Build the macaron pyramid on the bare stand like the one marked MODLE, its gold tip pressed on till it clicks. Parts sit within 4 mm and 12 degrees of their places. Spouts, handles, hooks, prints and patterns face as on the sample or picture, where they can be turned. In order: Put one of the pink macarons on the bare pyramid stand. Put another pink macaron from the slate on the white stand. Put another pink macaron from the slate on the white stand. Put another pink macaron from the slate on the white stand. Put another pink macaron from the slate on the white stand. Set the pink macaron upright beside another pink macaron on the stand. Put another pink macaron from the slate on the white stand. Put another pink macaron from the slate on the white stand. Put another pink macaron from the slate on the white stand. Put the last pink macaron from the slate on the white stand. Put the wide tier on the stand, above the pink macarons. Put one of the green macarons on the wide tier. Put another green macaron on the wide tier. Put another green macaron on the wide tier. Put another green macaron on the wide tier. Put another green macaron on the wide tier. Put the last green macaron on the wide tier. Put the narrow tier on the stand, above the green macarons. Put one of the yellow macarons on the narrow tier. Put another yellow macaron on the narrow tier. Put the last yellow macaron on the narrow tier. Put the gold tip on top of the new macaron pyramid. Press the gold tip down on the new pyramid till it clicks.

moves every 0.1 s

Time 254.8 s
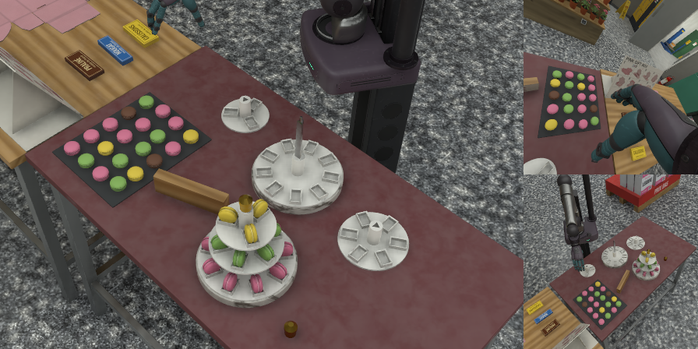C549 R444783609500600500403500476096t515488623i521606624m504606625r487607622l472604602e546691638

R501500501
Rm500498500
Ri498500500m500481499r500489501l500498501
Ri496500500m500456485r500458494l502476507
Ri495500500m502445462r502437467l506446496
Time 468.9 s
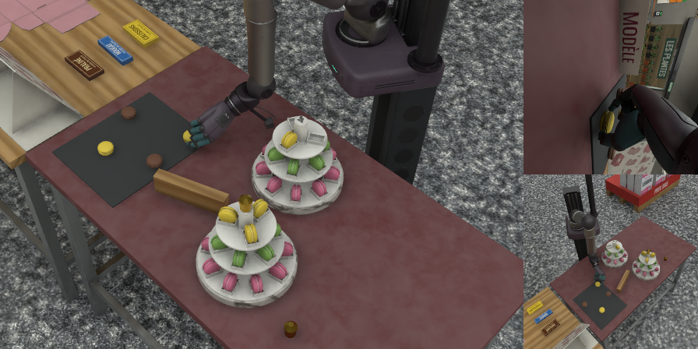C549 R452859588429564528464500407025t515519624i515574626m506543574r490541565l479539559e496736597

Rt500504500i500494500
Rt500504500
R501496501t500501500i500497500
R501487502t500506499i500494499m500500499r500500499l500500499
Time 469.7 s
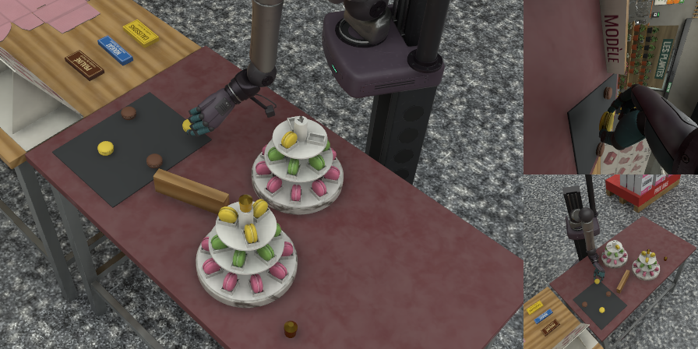C549 R452846588429565526465499407020t515522624i516570625m506543570r490541562l479539556e502725601

R512434499487495493500m500500497
R517439498484493491500i501487497m500500497r500500497l500500498
R520447498482492489500i502486497m500500497l500500498
R522458497481490488500m500500497r500501497
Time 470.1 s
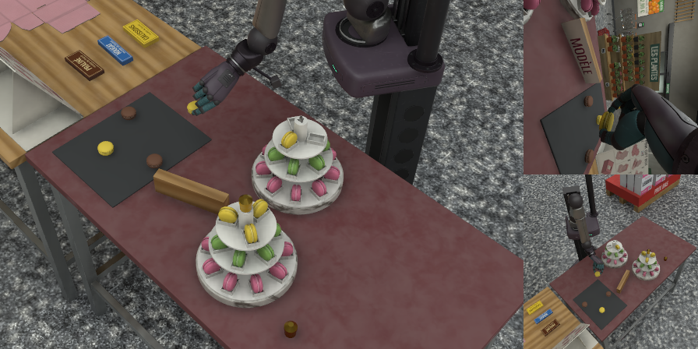C549 R458828586435575509471486405020t515522624i515570626m506543566r490541559l479539553e515707617

R523466497481489487500t501513498m500500497l500501498
R524473496481488487500
R525477496482488486500i501487497m500501498r499501499
R527481495483487485500
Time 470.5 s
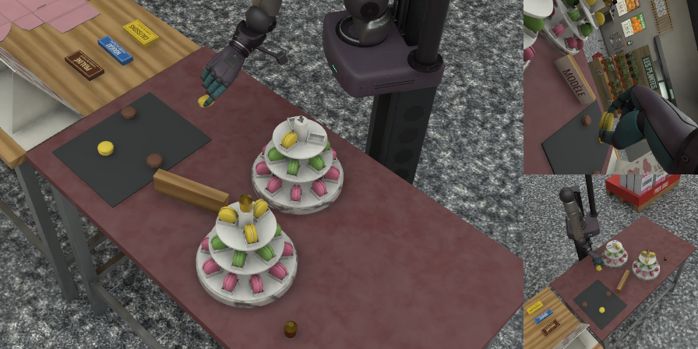C549 R465819584447584485479471407020t515522624i515570626m506544563r490542557l479540552e522701632

R528483495484486485500m500502499r499501499l500501499
R528486494485485485500
R528488494486484484500
R529490493487484483500
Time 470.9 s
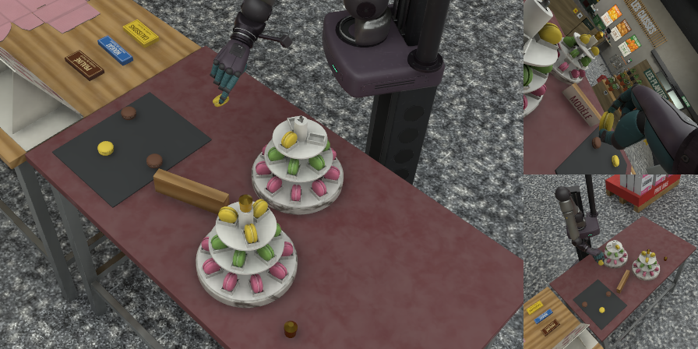C549 R475815581466587465488459410021t515522624i515570625m506546563r490542556l478541551e524700639

R529491493488483483500
R529492492489483483500
R529493492490482483500
R529495491492482483500
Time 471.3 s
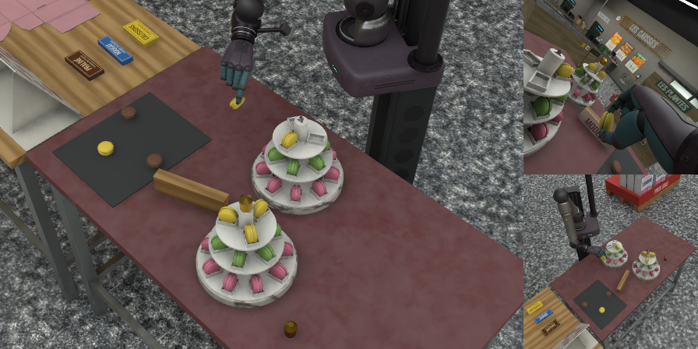C549 R485813578491587451496450413021t515522624i515570625m506546563r490542556l478541551e521701641

R530496491494481483500
R530496490495481483500
R529497490496481483500
R529498490498481482500
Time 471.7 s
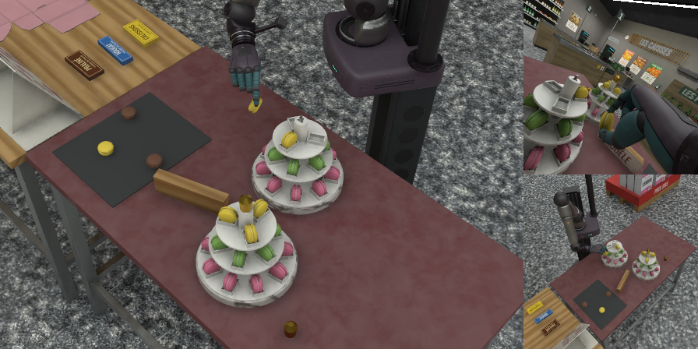C549 R495812575517583447504446416021t515522624i515570625m506546563r490542556l478541551e516704641

R528499489499481482500
R528499489501480483500
R527500489502480483500
R526500489503480483500
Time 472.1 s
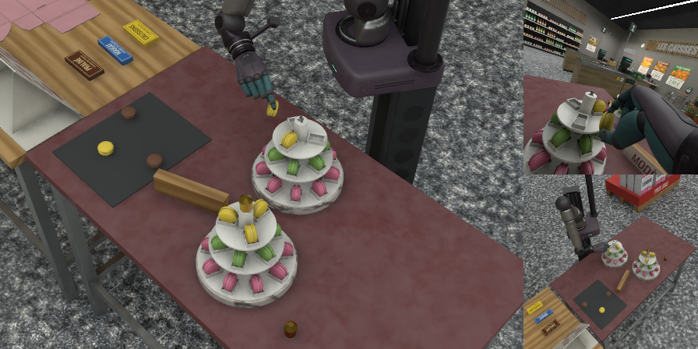C549 R505811572544578455512446417021t515522624i515570625m506546563r490542556l478541551e510708638

R525501489503481483500
R524501489504481484500
R523502490505482484500
R519502492505484486500
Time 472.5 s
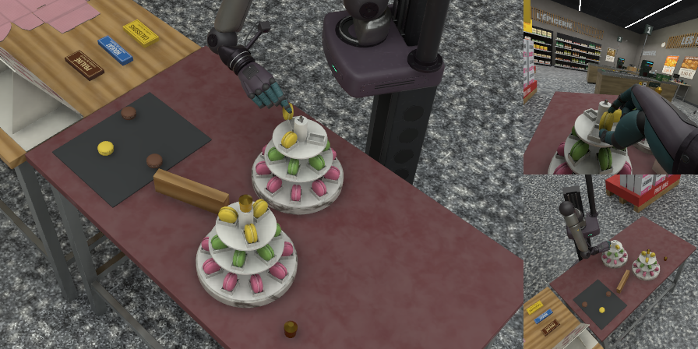C549 R513812569565570471520447417021t515522624i515570625m506546563r490542556l478541551e504713632

R515502494504487489500
R510500496503492493500
hold
Rt500514497r500501500
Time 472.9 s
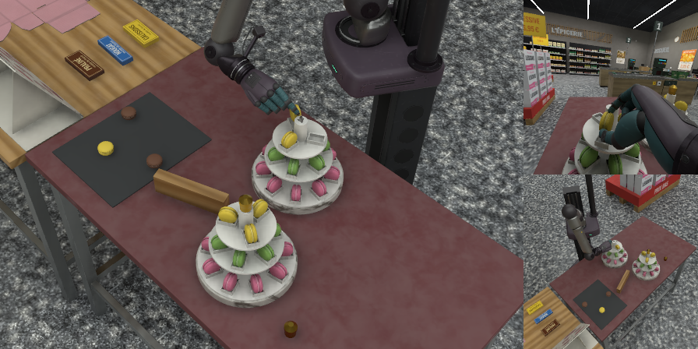C549 R516812568573566479523448417021t515522624i515570625m506546563r490542556l478541551e501717627

R501500501
hold
hold
R502505502499499501500
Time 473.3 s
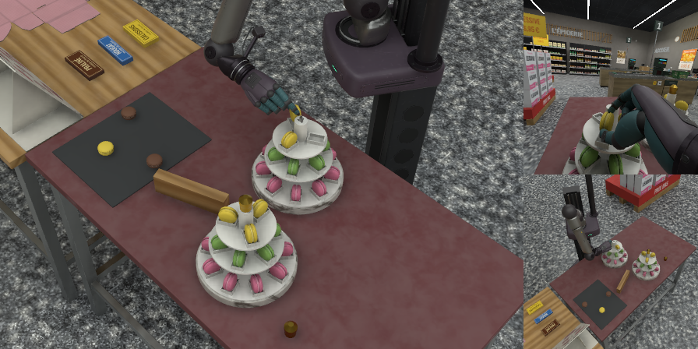C549 R516812568573565479523449417021t514522624i515570625m506546563r490543556l478541551e500717627

R502510502499499502500
R502513502
R501513502e491509501
R501509501e493507502
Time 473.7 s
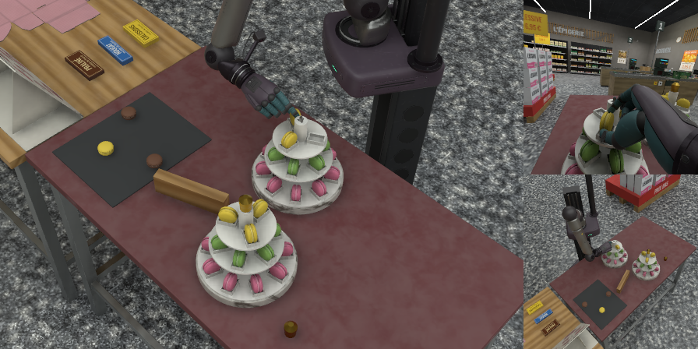C549 R517816568572566480524448418021t514522624i515570625m506546563r490543556l478541551e498719627

R501505501
R501502501
hold
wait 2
R501499501t501507499i501494499
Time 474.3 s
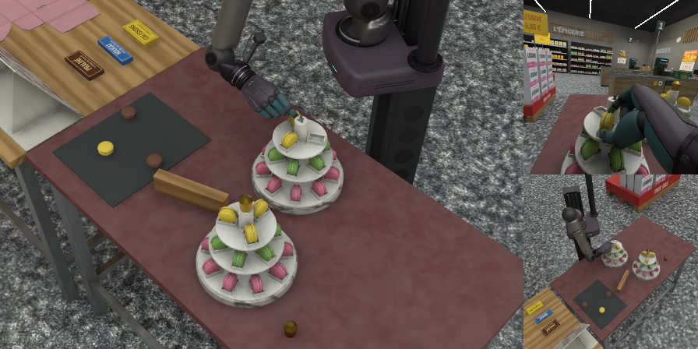C549 R517817568572566479524448418021t514522624i515570625m506546563r490543556l478541551e497720627

R501498501t501500500i500499500
R501497501t500498500i500502500
R500497501t500496500i500504500
R495498502499503503500t500494500i500507500m500499503r500499502l500499501
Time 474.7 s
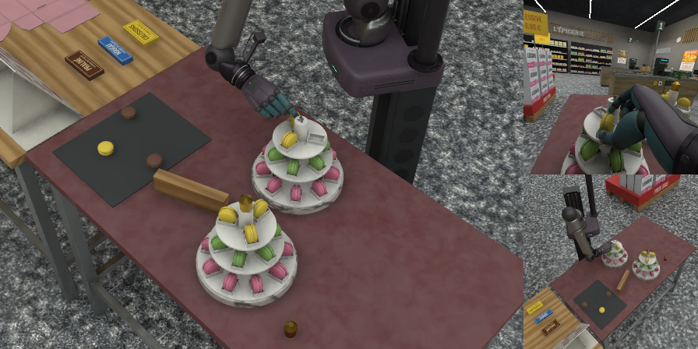C549 R517816568572567479524448418026t515519625i515573626m506545563r490543556l478541551e498720627

R489500504498506505500t500496500m500498507r500500504l500498505
R479500506497510509500m500498507r500499504
R471499507495514511500i500501500m500499507r500497504
R463498507495517514500m500500505r500498504l501500502
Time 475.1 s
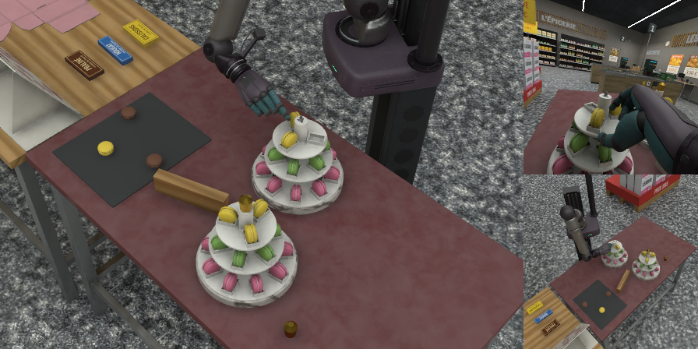C549 R509817569562572469520447418030t515516625i515578626m506543572r490540561l478539556e499718631

R458498508495518515500r500499505
R455498508496519516500r500501503l501500502
R452498508496519517500m500500501r500500502
R450498508497519517500r500500501l500500502
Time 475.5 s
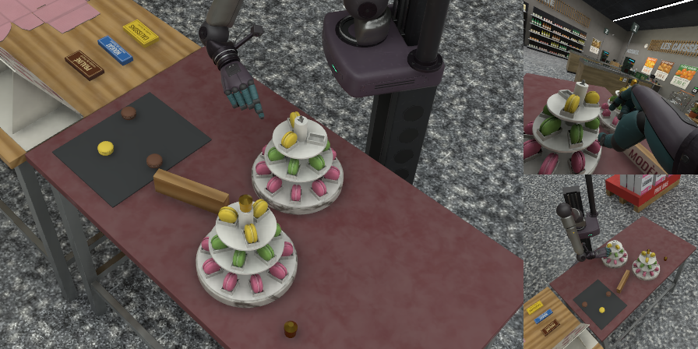C549 R494816570541579454512445417030t515515624i515578626m506543574r490540565l479539558e502715636

R449499508498519517500l500500502
R448500507500519517500e505496513
R447500507501519517500
R446500507502519517500
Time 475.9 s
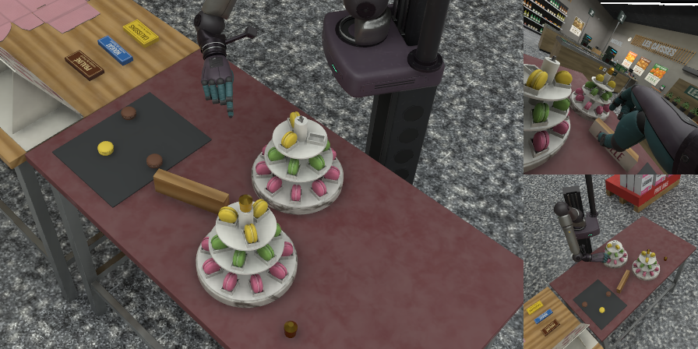C549 R476817571516584448505446416030t515515624i515578626m506543574r490540566l478539559e503714640

R445501507504519517500
R445501506505519517500
R446502506506518517500
R446503505508518516500
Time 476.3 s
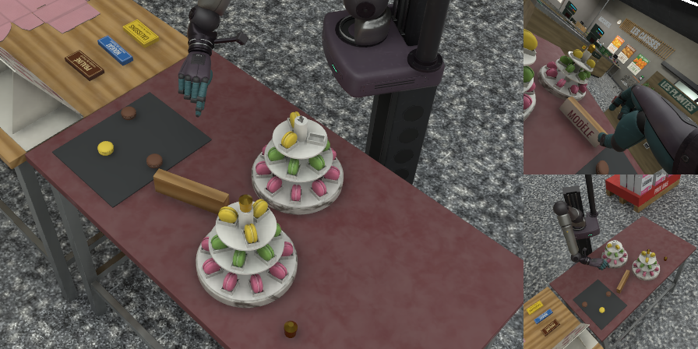C549 R457818572490587451497451413030t515515625i515578626m506543574r490540566l478539559e504713641

R447504505509517516500
R447505504510517516500
R448505504511516516500
R449506503513516516500
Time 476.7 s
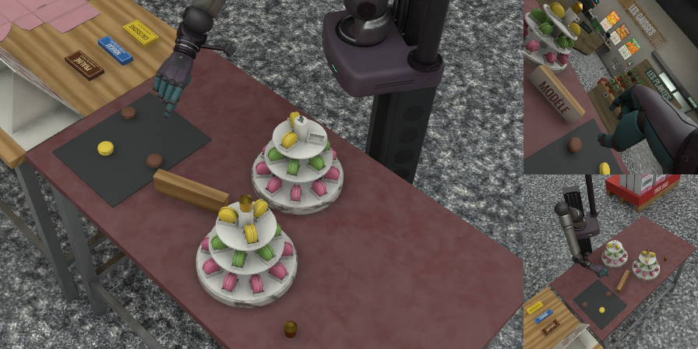C549 R438819573466587464489459410030t515515625i515578626m506543574r490540566l478539559e503714639

R449508503514515515500
R450509502515515515500
R451511502516514515500
R453513502517513514500
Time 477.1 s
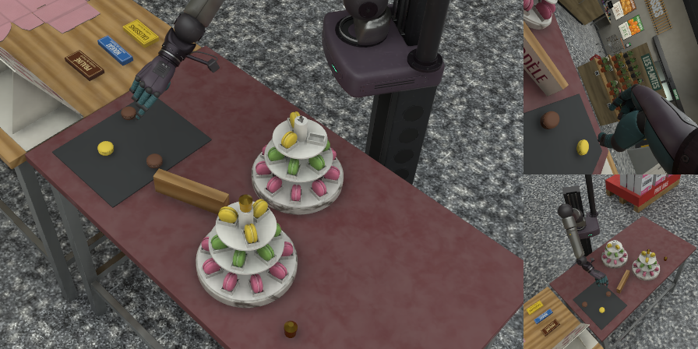C549 R421823574448584485480471407030t515515625i515578626m506543574r490540566l479539559e501716634

R455515502518512514500
R456519501519512513500
R458523501519511513500
R460530501520510513500
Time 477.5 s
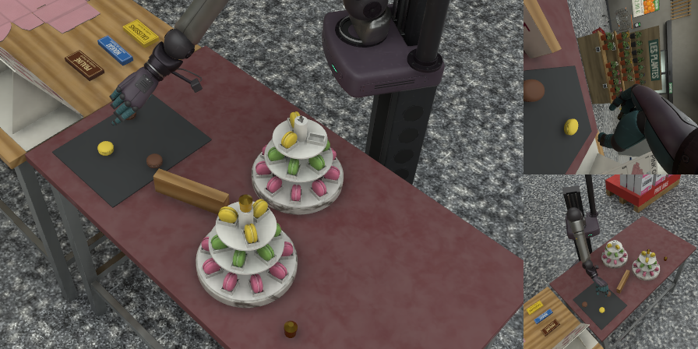C549 R406829575436576508471486405030t515515625i515578626m506543574r490540566l478539559e497722620

R463537501520509513500
R470545499517507511500
R479549499513505508500
R488547499
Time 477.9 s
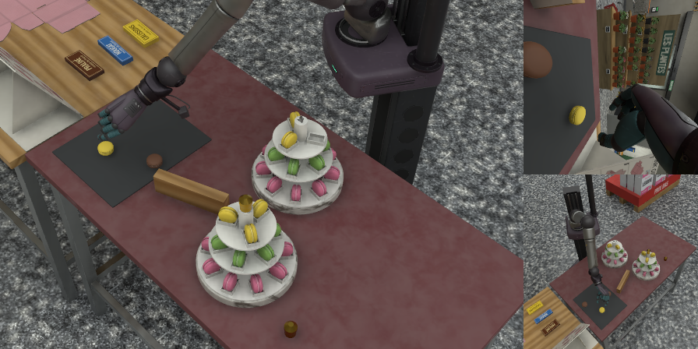C549 R396843576430566526464499407030t515515625i515578626m506543574r490540566l479539559e495736599

R495539500504501503500
R498526501
hold
hold
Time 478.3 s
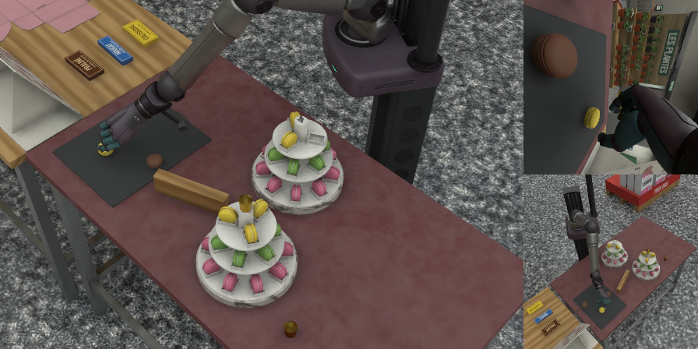C549 R395851576429564528464500407030t515515625i515578626m506543574r490540566l479539559e494745593

hold
hold
hold
R501508501
R500516501
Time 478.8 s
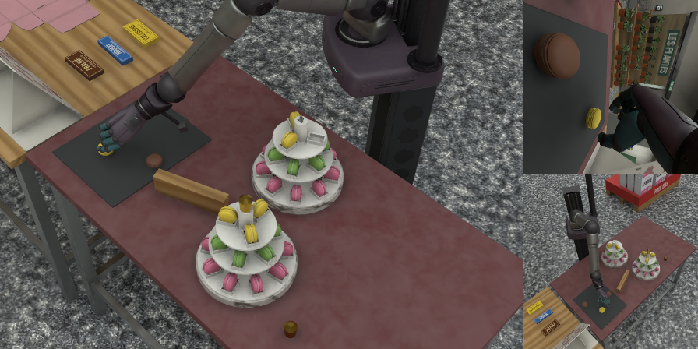C549 R395853576429564528464500407030t515515625i515578626m506543574r490540566l479539559e493746593

R500522501
R501521501
R501515501499500501500
hold
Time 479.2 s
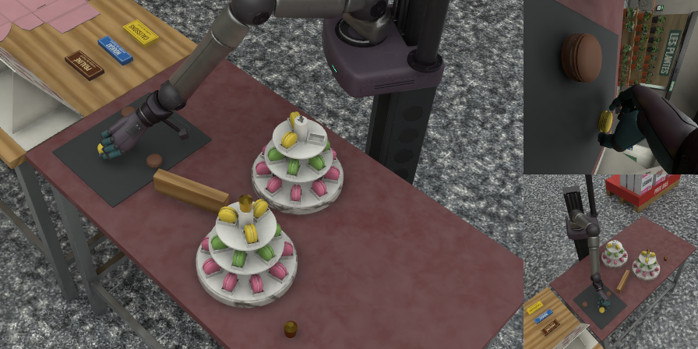C549 R395859576428564528464500407030t515515625i515578626m506543574r490540566l479539559e492751591

hold
hold
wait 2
R500499500t500505500i500494500
hold
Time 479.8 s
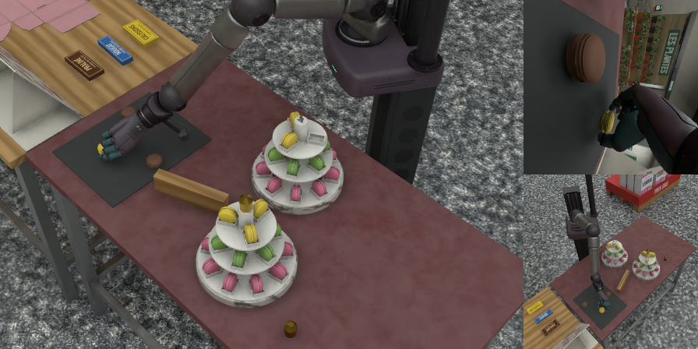C549 R395860576428564527464499407029t515516625i515577626m506543574r490540566l479539559e492752591

Rt500505500i500494500
R501499500t500505500i500493500
R501498500t500502499i500496499
R501495501t501506499i501493498m500500498r500500499l500500499
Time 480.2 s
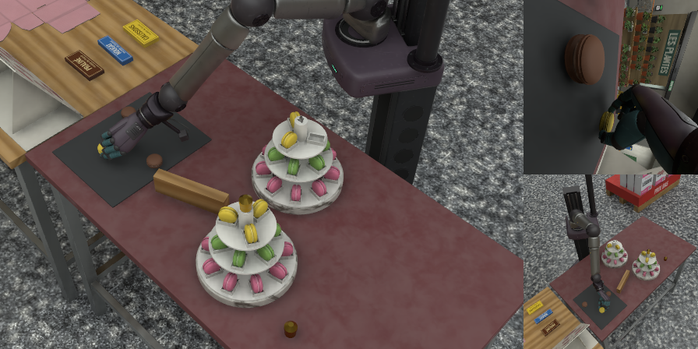C549 R395859575428564527464499407023t515519624i515571626m506543574r490540566l478539559e492752591

R501486501t501509498i501491498m500500497r500500497l501500497
R502474501t501510498m500500497
R502458497i501491498m500500497r500500497l501501497
R502444493499500499500t500510498i501490498m500500497r500500497
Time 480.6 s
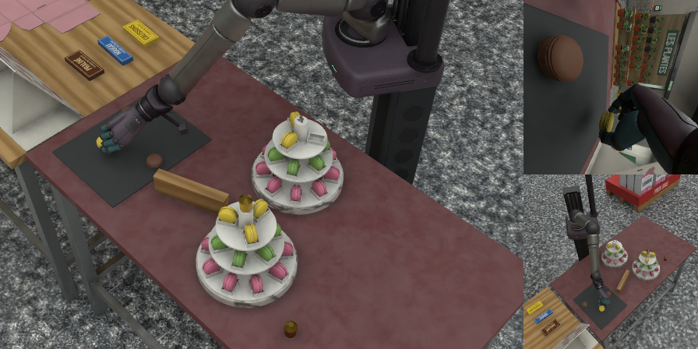C549 R395851575428564527464499407022t515520624i515571625m507543570r490540562l479540556e493747592

R504435486497501499500m500500497l500500498
R507431481493502498500m500500497r500500497l500500498
R513432476489503498500t501511498i502489498m500500497l500500498
R519434471485504497500m500500497r500501497l500501498
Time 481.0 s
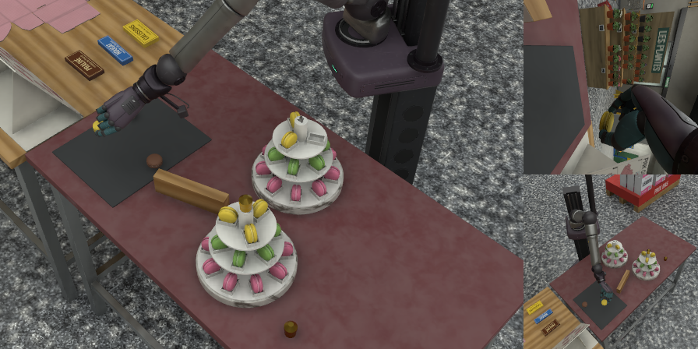C549 R398830568430568524462493408022t515521624i515571625m507543566r490540559l479540553e500732596

R527438469482506495500m500500497l500501498
R534443466480507494500m500501498r500501498
R540450466478507493500t501512498m500501498r500501498l500501499
R545457467477508493500i501488497m500501499l500501499
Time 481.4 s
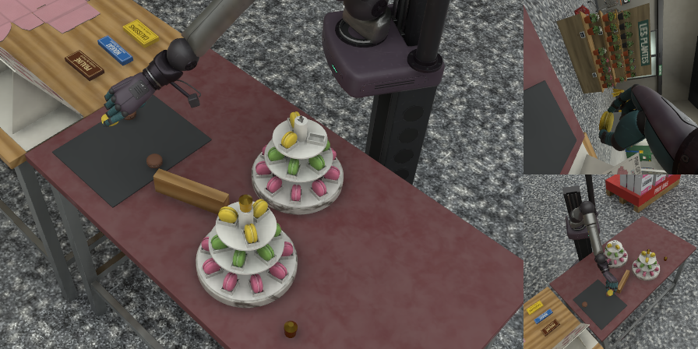C549 R409813557437576513454476414022t515521624i515571625m507544563r490542556l478541551e510718599

R549464470477509492500r499501499
R552469471477509492500r499502499
R556473474477510492500t501513498
R559476476477510491500r500501500
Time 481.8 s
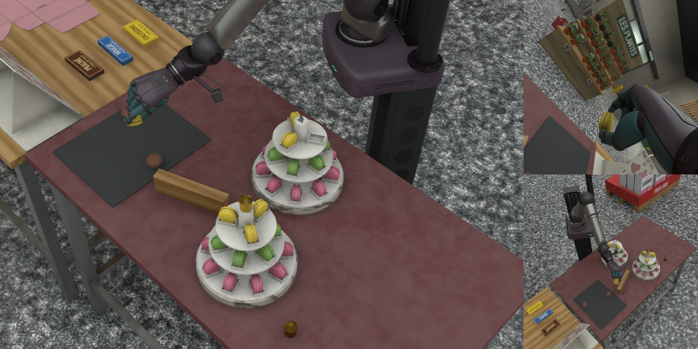C549 R426803548445583498443461428022t515521624i515570625m507545563r490543556l478542551e522709600

R563479478478510491500
R565482480478511491500
R568486482479511491500
R570488484480512491500
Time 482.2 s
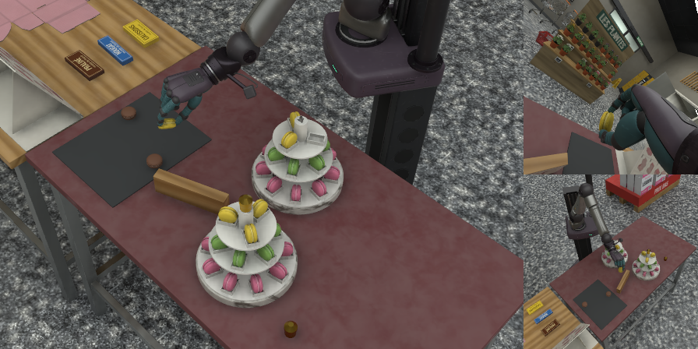C549 R447798540453587484431452446022t515521624i515570625m507545563r490543556l478542551e536702601

R572491487480512492500
R573493490481512492500
R574495493482512493500
R575497496482512493500
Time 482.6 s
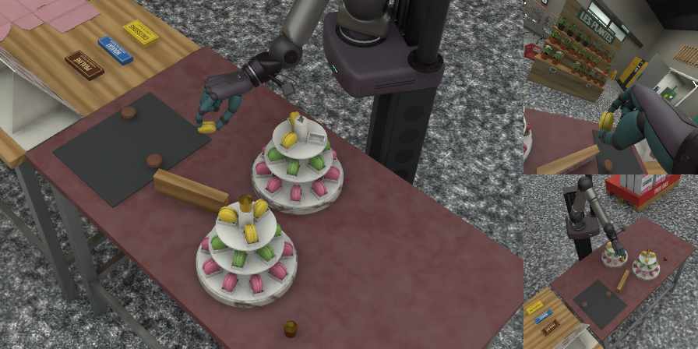C549 R471795537458586471421449466022t515521624i515570625m507545563r490543556l478542551e549697605

R576500499483512494500
R576502502483512495500
R575504505484513497500
R575506508484512498500
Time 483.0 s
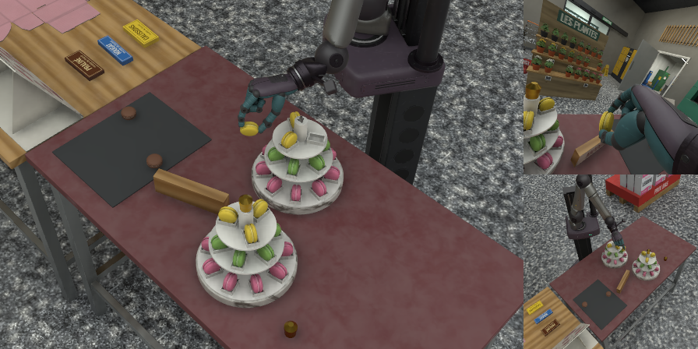C549 R495796537458582461415450487022t515521624i515570625m507545563r490543556l478542551e556695608

R575509513484512499500
R574512517484511500500
R572515523484511501500
R568519528484510502500
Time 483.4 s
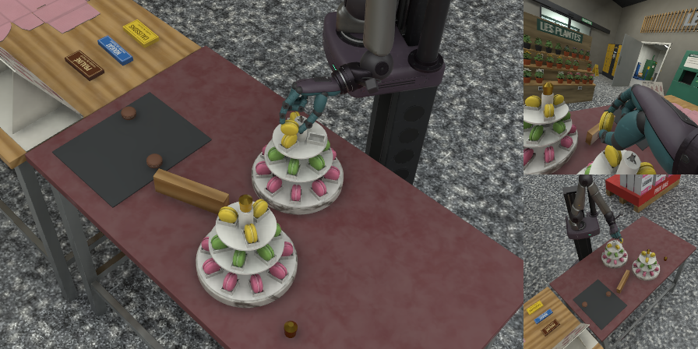C549 R518800543453574453414450507022t515521624i515570625m507545563r490543556l478542551e562696605

R559524533486509503500
R548528535488507504500
R532529529492504503500
R519528522e522526462
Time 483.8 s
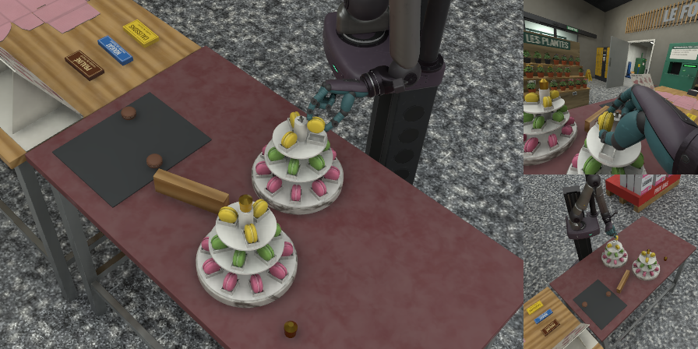C549 R532808553447566447417448520022t515521624i515570625m507545563r490543556l478542551e570703591

R509520512
R503512507
hold
hold
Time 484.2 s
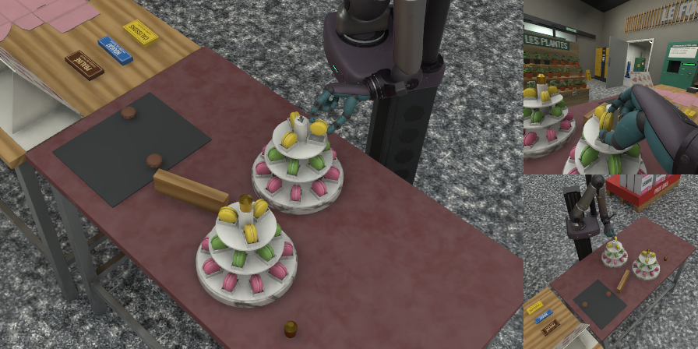C549 R533812555446566447417449520022t515521624i515570625m507545563r490543556l478542551e574707585

R500500501
hold
R500500500
R499505500500501500500
R499511500501502500500
R499515500
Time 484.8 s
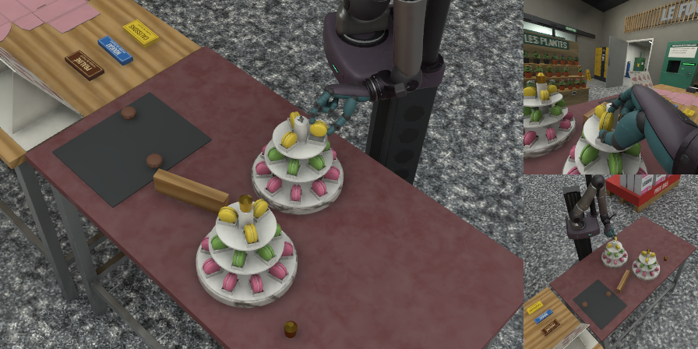C549 R533813555446566448417448521022t515521624i515570625m507545563r490543556l478542551e575709584

R499515500
R499510501
hold
hold
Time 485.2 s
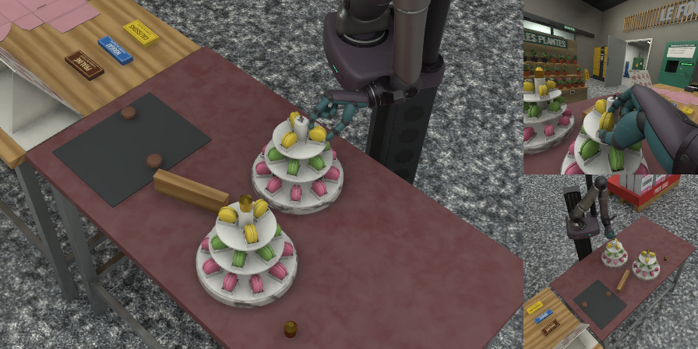C549 R533817555446566449417448521022t515521624i515570625m507545563r490543556l478542551e575712579

hold
R500500501
hold
Rt500510498i501491498
R500499501t500503500i500497500
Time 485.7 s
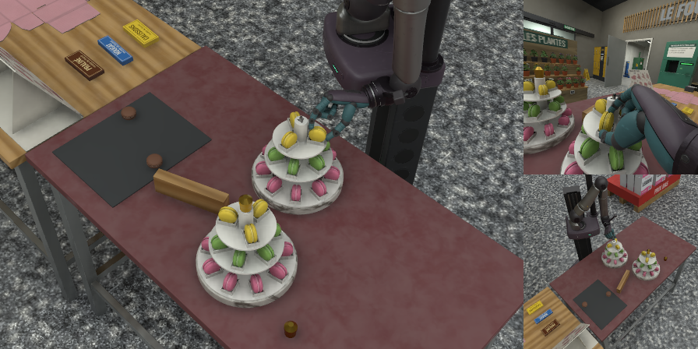C549 R533817555446566449417448521022t515521624i515570625m507545563r490543556l478542551e575712579

Rt500499500i500501500
R500498501t500497500i500503500
R501497500t500495500i500505500
R505498494502501499500t500496500i500506500m500499505r500498503l501498502
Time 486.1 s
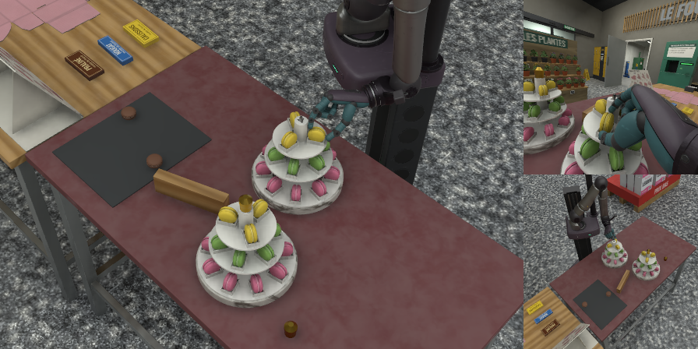C549 R533817555446566449417448521025t515518624i515573625m507545563r490543556l478542551e575712580

R510500486505503498500m500498507r500499503l500499502
R513500473510506495500m500499507r500498506l501498506
R513499462515508493500m500500506r500499504l500499504
R510497450518508490500t500501500
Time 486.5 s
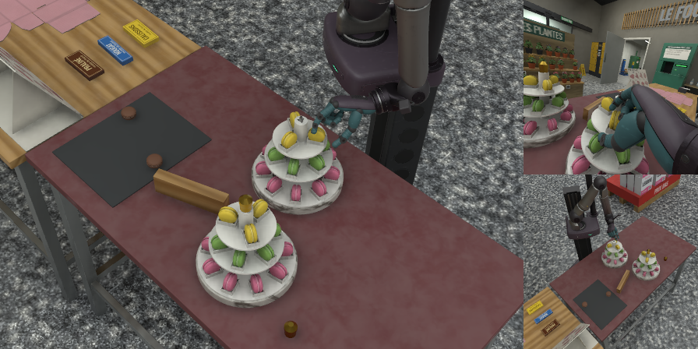C549 R537817548446573458416449521030t515515624i515578625m507543571r490541562l478540556e573710581

R507496442520507487500m500500503r500500502l500500502
R503497435520505485500r500500502
R499497431519503483500r500500502
R495498428518500481500r500500502l501500502
